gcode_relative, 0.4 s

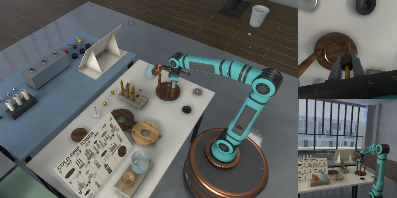R 555 -37 147, 0 0 -100, -40 92 0, 21. Base. Camera 40 1045 1340, 37 -55 -75, -82 -58 2

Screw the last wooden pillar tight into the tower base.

G91 G1 X0.0 Y0.0 Z0.0 A-0.1 B0.0 C-46.7 S9.9
